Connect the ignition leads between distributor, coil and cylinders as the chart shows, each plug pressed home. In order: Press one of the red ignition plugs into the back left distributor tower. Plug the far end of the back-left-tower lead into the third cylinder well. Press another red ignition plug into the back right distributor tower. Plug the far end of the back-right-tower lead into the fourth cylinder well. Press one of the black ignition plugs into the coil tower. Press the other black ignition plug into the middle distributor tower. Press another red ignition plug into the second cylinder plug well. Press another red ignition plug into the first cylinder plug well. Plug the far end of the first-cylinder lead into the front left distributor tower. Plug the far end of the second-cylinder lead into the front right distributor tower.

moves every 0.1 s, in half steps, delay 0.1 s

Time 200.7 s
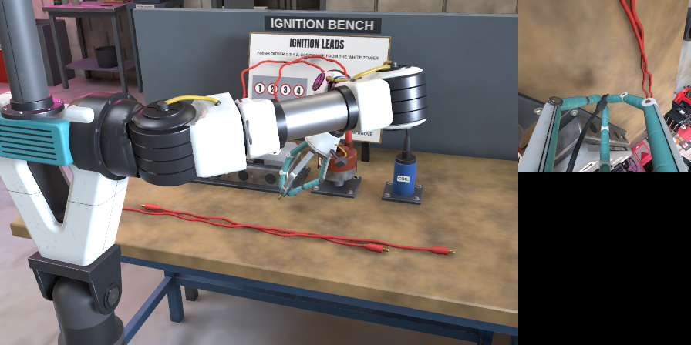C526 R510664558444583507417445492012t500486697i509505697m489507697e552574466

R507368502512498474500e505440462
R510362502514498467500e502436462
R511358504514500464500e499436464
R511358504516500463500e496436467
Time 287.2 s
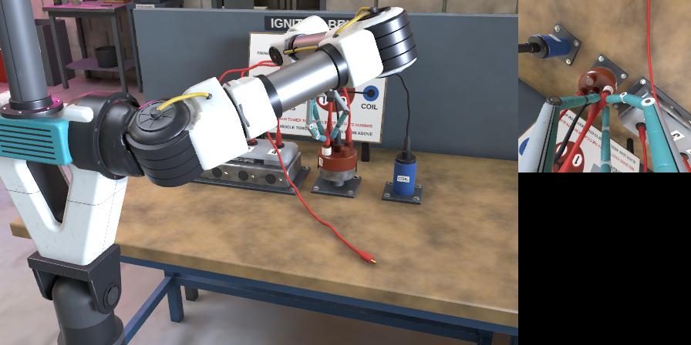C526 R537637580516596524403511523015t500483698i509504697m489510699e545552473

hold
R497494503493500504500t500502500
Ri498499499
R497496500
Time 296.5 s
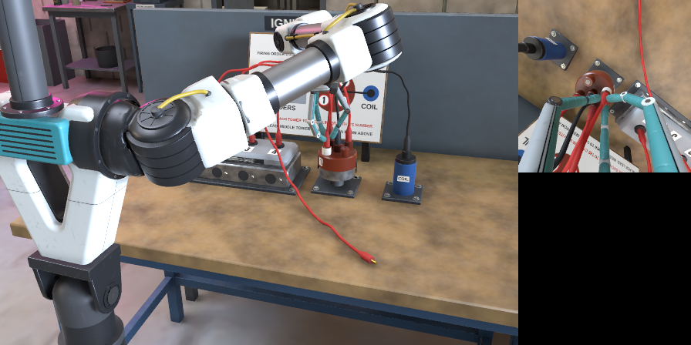C526 R538638580511599513403508522011t500485697i510504697m491505698e542552480

Rt500499500i501500500m499500500
Rt500498500i501500500m499500500
Ri501500499m498501499
Rt500498500
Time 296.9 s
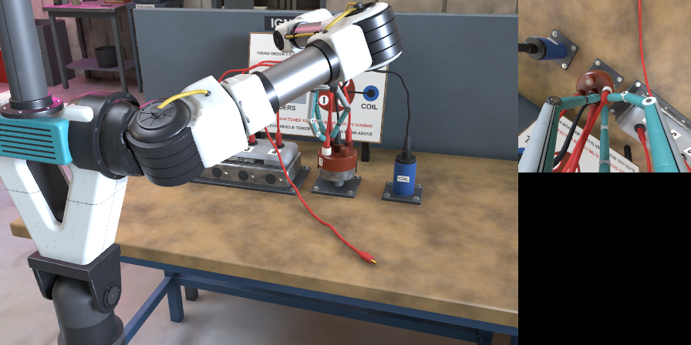C526 R538637581511598513403508522016t500483698i513505698m490506698e542552480

Rt500500499i501501500
Rt500501499
R493488495t500499501i503503501m495503501
R492470491t500497502i504504502m494503502
R485448479t500497502e502476480
R475430461t500498501i502502501
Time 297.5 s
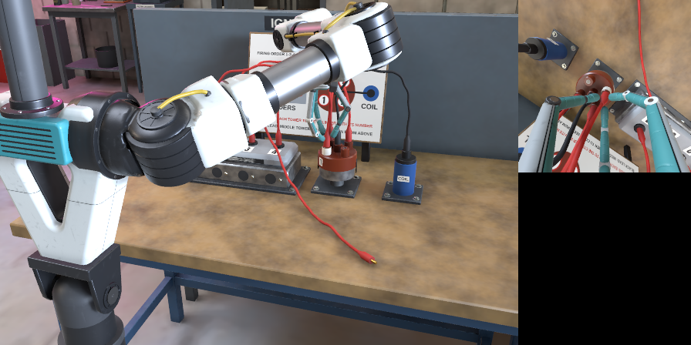C526 R537636580511598513403508522023t500481698i516508698m485509698e542551480

R465418440i501501500m499501500
R457414418497498500500t500499500i501501500m499501500
R462428402492492499500
R475454396482482500500e516482442
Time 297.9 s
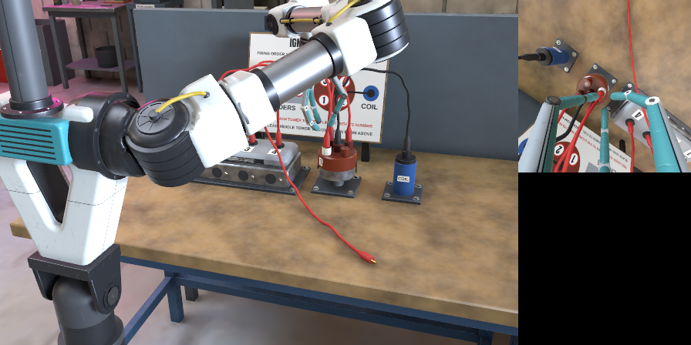C526 R533625573511598513403508522028t500479699i518510699m482510699e544546473

R490482401473474502500e512492461
R506508414466468503500e507500481
R515522425463466502500
R520530431463466502500
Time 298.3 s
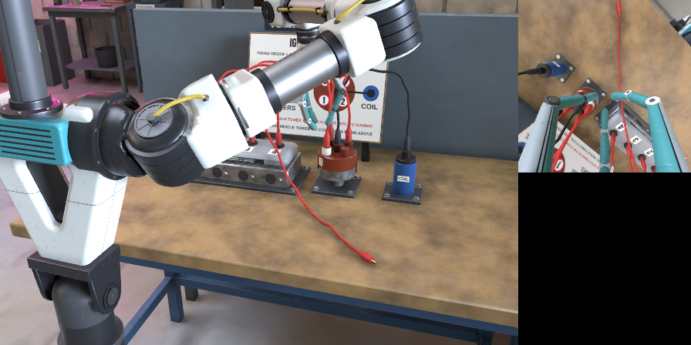C526 R531620556510599504401510509029t500479699i518510699m482511699e546544465

R521534432463464502500
R521534432463464502500
R521534432463464502500
R521534432463464502500
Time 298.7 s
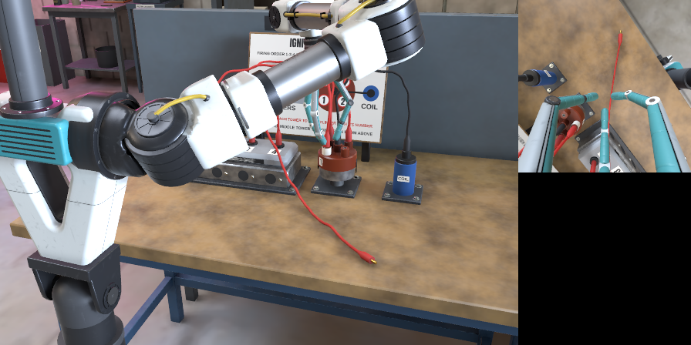C526 R534625544510598486401508488029t500479699i518510699m482511699e547546465

R520536434462464501500
R520536434462464501500e500514513
R520538434462464501500e500514513
R520540431463466502500e504518507
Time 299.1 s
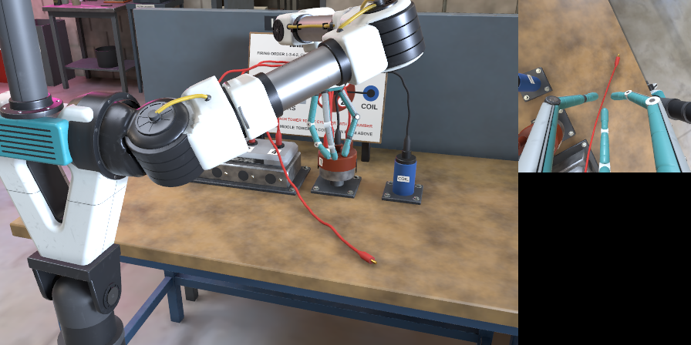C526 R539631533513594468406502467029t500479699i518510699m482511699e547548466

R520544431464466501500e505522506
R520548431464464501500
R519554429464464501500
R519556429463464502500
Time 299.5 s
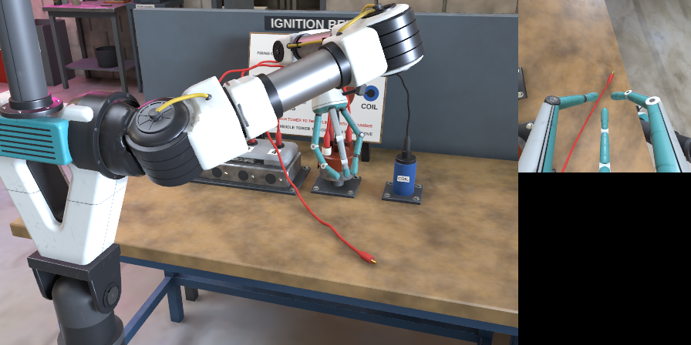C526 R543638521520586453414493450029t500479699i518510699m482511699e548551468

R519562426463464502500
R520566428463464502500
R519570426464464501500e505538512
R519572426466466503500
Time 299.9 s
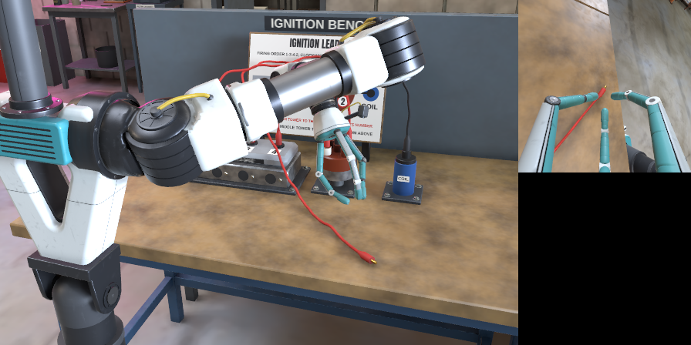C526 R547647509529576442425480437029t500479699i518510699m482511699e549557469

R517572431467468501500
R514568436470470502500
R512558446476474502500
R509546458480480501500
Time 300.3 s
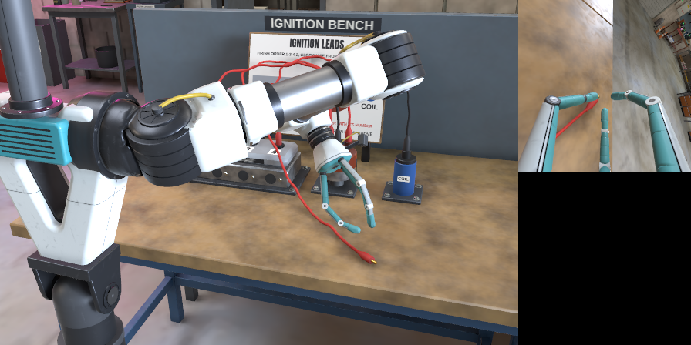C526 R551658497540565435438467429029t500479699i518510699m482511699e549563471

R505530469487486500500
hold
hold
R497500497
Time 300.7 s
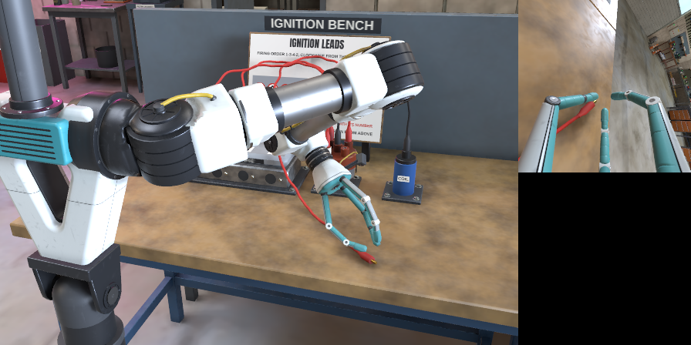C526 R553664492546559433445460427029t500479699i518510699m482511699e549567472

hold
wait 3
R497498500
R497500500
hold
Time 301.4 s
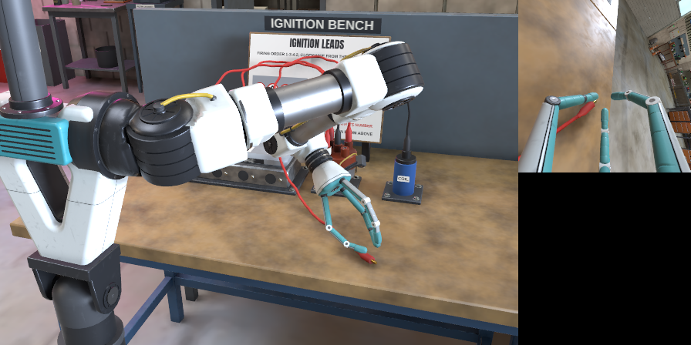C526 R553664492546559433445460427029t500479699i518510699m482511699e549567472

hold
hold
R495504504500502500500
R492512509500506500500
R489522517500510500500
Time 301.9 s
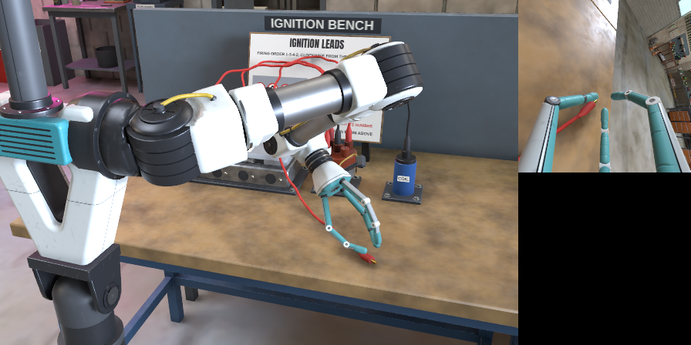C526 R553665492546559433445460427029t500479699i518510699m482511699e549567472

R487530519500510500500
R489534517500510500500e486522536
R490536513e488518529
R492532506
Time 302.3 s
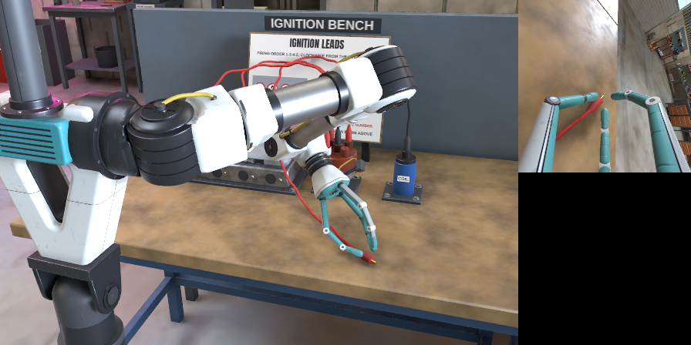C526 R551669494542559431441459430029t500479699i518510699m482511699e548570477

R494526502
R497518500
hold
R496508498t500500501i498499500m501498500
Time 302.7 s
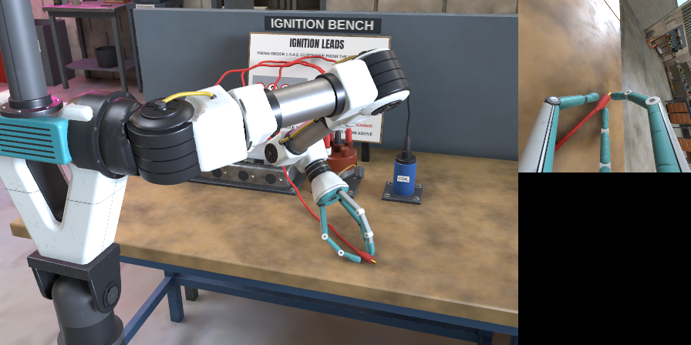C526 R551674496541558430440460431028t500481698i518510699m483512699e546572480

Rt500502500i493496498m505494498
Rt500508498i485492495m513490495
Rt500513496i480489493m518487493
Rt500512496m516489494
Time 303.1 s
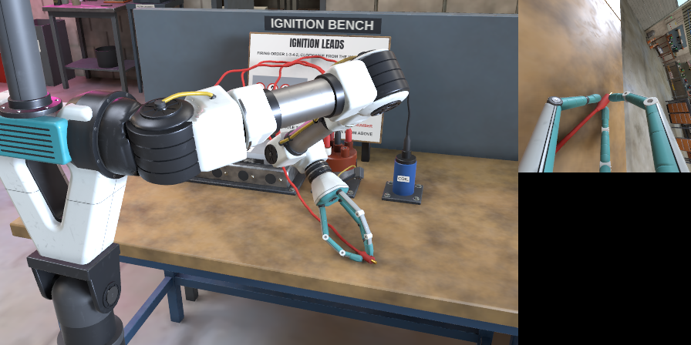C526 R551674496541559430440460431015t500486697i511506697m488509698e546572480

Ri489493496
Rm514488494
Ri488494496m513488494
hold
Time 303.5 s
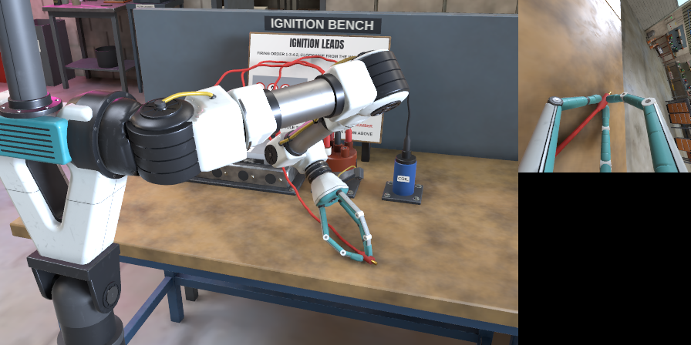C526 R551674496541558430440460431012t500487697i509505697m490509697e546572480

hold
hold
Rm513487494
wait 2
R496488495m512486494
R497470497501502502500
R497444500504504502500
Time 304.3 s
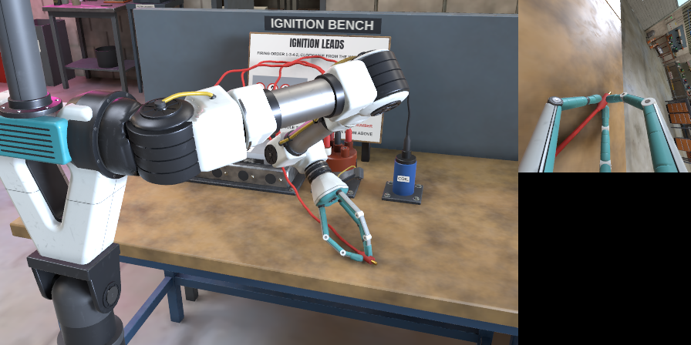C526 R551674496541559430440460431011t500486697i508504696m489508698e546572480

R497420503510504502500t500507498i497499499m507490496
R496402508519508505500i498499499
R499392514531512505500i499500500m508490496e524440420
R500392518538516507500i499499500
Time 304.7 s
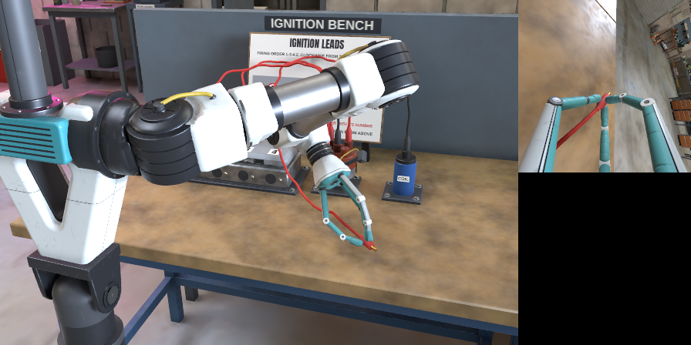C526 R551662497538564433439463430011t500486698i507504696m488507698e548567474

R500396518542518506500
R500400521543518508500
R498404520543518508500
R500404521543518508500
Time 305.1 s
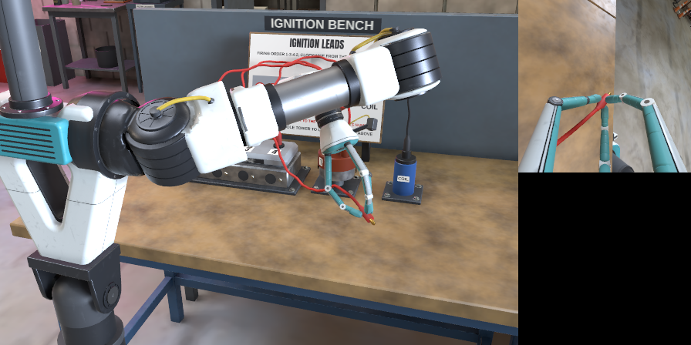C526 R550647501529579447433477429012t500486698i507504696m488507698e552558458

R500404521543518508500m508489496
R498404520546520508500e508496410
R498406520546520508500
R500406518546518508500
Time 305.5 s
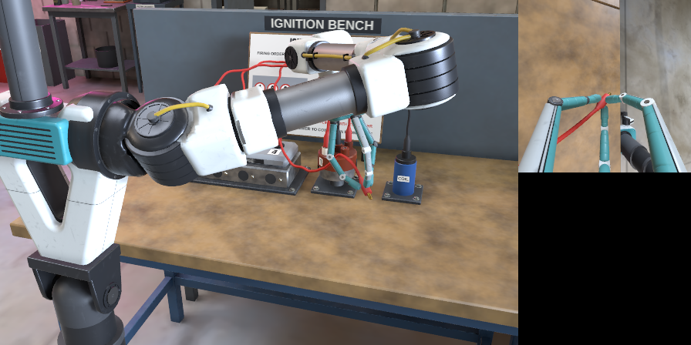C526 R550634506521591465427491432012t500486698i507504696m488507698e555557443

R498408520545518510500
R498412523543518508500t499509497i500499500
R498418528543518508500
R497426539545518510500
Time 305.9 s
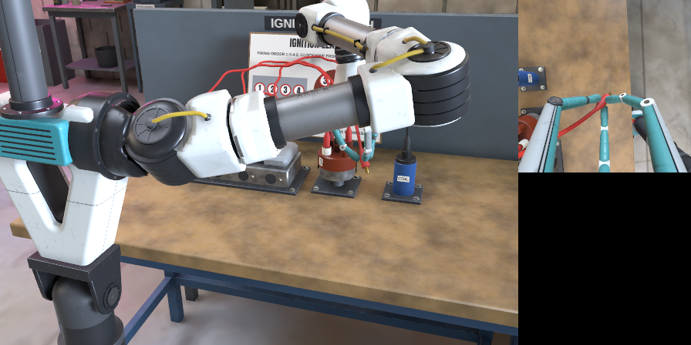C526 R550620511514598487421503439012t500486698i507504696m487507698e555558431

R497438552545518510500
R497452568546518508500t499509497i501499500m509489495
R497466583546518508500e500508484
R497484602546518508500e500504497
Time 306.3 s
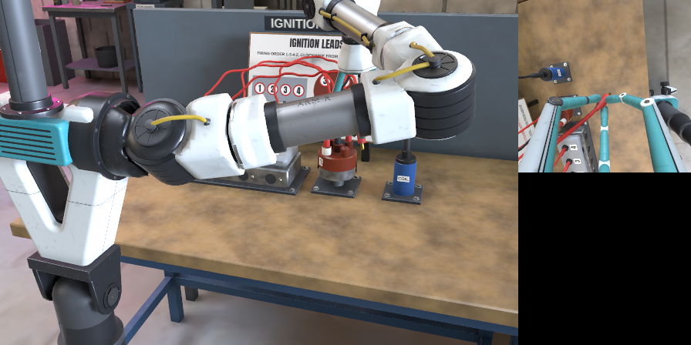C526 R550611521509599511415513449012t500486698i508504696m487507698e555560425

R494500614543518508500e502502509
R495514624542516506500t499511496i498498499m512488494e502502521
R495526627539516506500t499512496i496497499m513487494
R495534627536514506500t499514495i494495498m515485492
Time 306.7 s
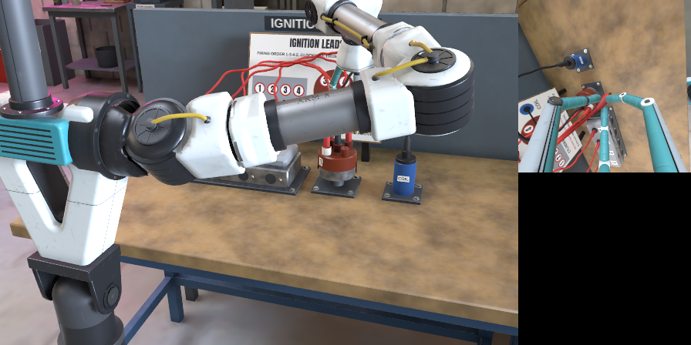C526 R549611541507594532410519462012t500486697i508504696m488507698e555559427

R495542627536512506500t499514495i495496498
R495556619531510505500t499514495m515485492
R496568608527508504500t499514495e502510548
R498576588520506502500
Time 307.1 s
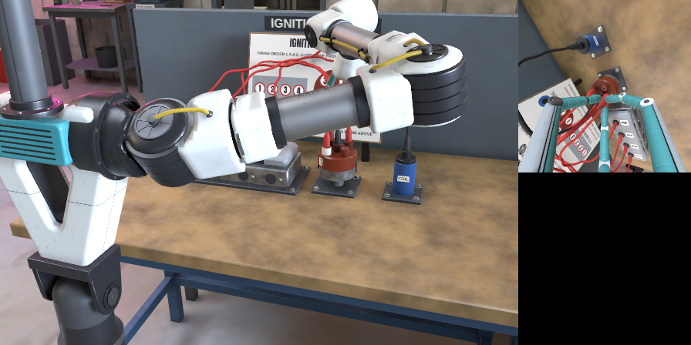C526 R549618562506588548407522472011t500486697i507503696m488507698e556560435

R498578569514504501500
R499568548
R499554533t499514495i497497499m515484492
R499532517t499509497i503501501m509489495
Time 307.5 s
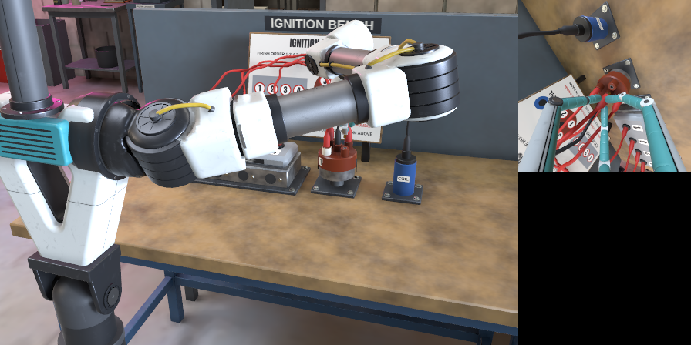C526 R549629573507584553406523476011t500486697i507503696m488507698e556561443

R497516505t499509497
R497504500t499509497i502500501
Rt499509497
hold
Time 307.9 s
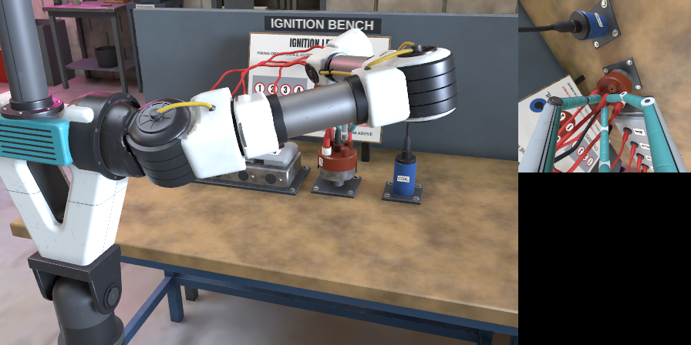C526 R549633575507584554406523476013t500486697i510504697m488507698e556562445

Rt499509497i498500499
hold
hold
R497504497505492493500
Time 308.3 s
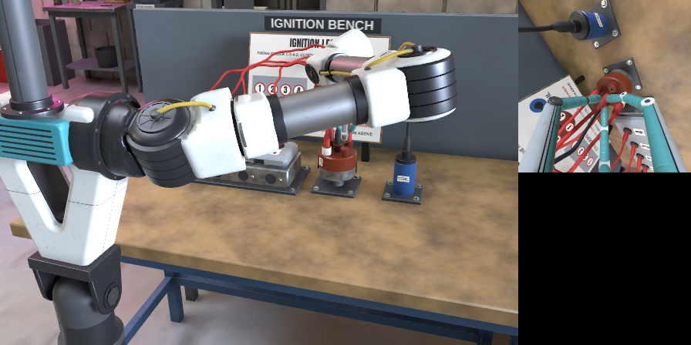C526 R549633575507584554406523476013t500486697i509504697m488507698e556562445

R497512497505486488500
R497514497505486488500
R499510498
R497506500
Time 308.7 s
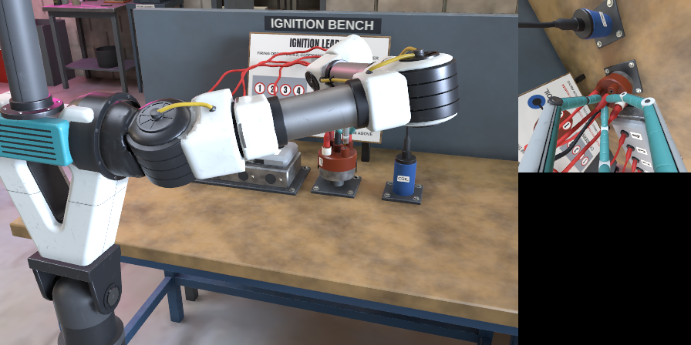C526 R550635575507582556409528471013t500486697i509504697m488507698e556564443

R497504500
R496506498
R496508498
R497510497
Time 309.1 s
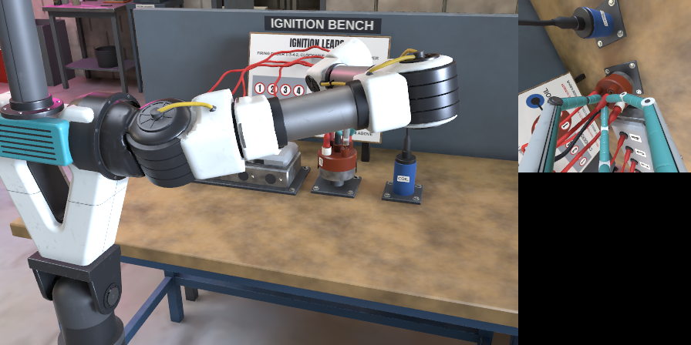C526 R550636575508582557409529470013t500486697i509504697m488507698e556564443

R499510498
hold
hold
R497502500t499510496i497499499m512487494
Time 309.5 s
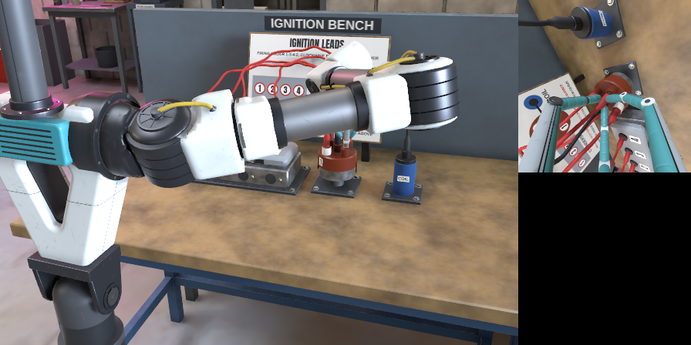C526 R550637575508582557409529470013t500486697i509504697m488507698e556565443

Rt499512496i495498499m514486493
Rt499514495i493496498m516485492
Rt499513495
R497504500t499520492i484491493m524480487
R497508500t499523491i481489491m527478485
